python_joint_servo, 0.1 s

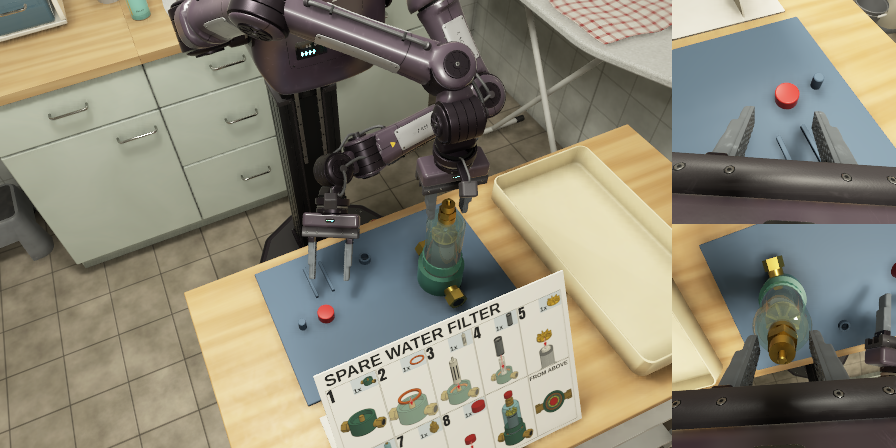R joints 125 -11 -129 71 -56 46 5, 527 66 235, 0 -1 -100, -19 -98 1, 50. L joints 41 15 -88 102 10 -64 -122, 460 -148 70, 68 -37 -63, -48 -88 0, 58. Torso joints 759. Base. Camera 1099 -322 1046, -60 19 -78, 38 92 -7
right.servo_j([2.174, -0.201, -2.248, 1.233, -0.984, 0.809, 0.087])
right.gripper.move(0.050)
left.servo_j([0.721, 0.267, -1.535, 1.772, 0.183, -1.114, -2.136])
left.gripper.move(0.058)
torso.move(0.759)
base.move(0.000, 0.000, 0.000)

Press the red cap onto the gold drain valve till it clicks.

right.servo_j([2.224, -0.182, -2.236, 1.254, -0.992, 0.825, 0.059])
left.servo_j([0.710, 0.246, -1.515, 1.712, 0.152, -1.053, -2.139])
